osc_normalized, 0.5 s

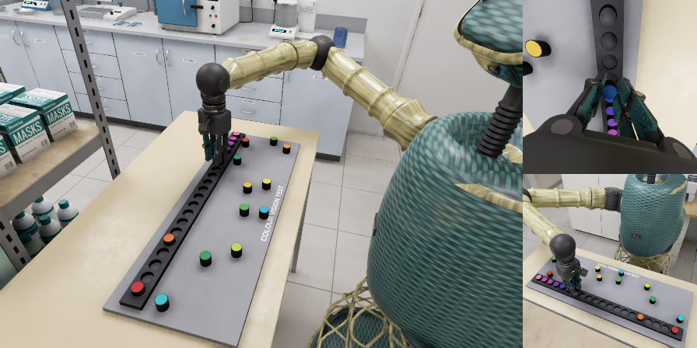R 675 -102 935, 0 -1 -100, 96 -27 1, 23. Camera 315 646 1486, 22 -77 -60, -95 -31 4

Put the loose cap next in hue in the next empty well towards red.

[0.005, 0.025, -0.075, -0.001, 0.002, 0.487, 1.00]
